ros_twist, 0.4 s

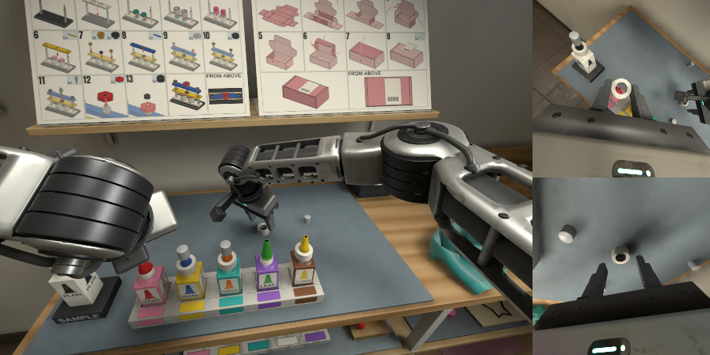R 555 -55 54, 24 -24 -94, 70 71 0, 51. L 385 163 198, 58 34 -74, 50 -87 0, 33. Base. Camera 129 -11 452, 84 -11 -53, -13 -99 0

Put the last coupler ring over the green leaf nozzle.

right_twist: {linear: {x: 0.000, y: 0.000, z: 0.000}, angular: {x: 0.00, y: 0.00, z: 0.00}}
right_gripper: {position: 0.051}
left_twist: {linear: {x: 0.014, y: 0.010, z: -0.043}, angular: {x: 0.00, y: 0.01, z: 0.01}}
left_gripper: {position: 0.027}
cmd_vel: {linear: {x: 0.000, y: 0.000}, angular: {z: 0.000}}
